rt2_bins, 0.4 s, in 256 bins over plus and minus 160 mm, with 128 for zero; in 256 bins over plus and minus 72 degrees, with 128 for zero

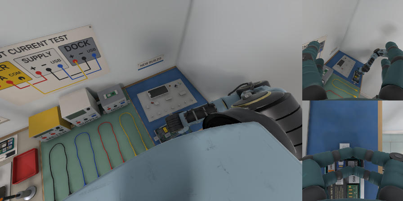R 207 -304 44, 0 -49 -87, -100 -1 0, 0, tips 19 -6 109, 19 6 110, -19 6 109, -19 -6 109. L 427 312 651, 25 -96 -7, -88 -26 40, 112, tips 19 66 131, 19 -66 131, -19 -66 131, -19 66 131. Base. Head -28 60. Camera 111 -31 720, 44 -24 -87, -48 -88 0

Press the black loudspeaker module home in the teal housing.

0 128 126 119 127 128 128 255 128 128 128 128 128 128 128 128 128 128 128 128 128 128 128 128 128 128 0 128 128 128 128 128 128 128 128 128 128 128 128 128 128 128 128 128
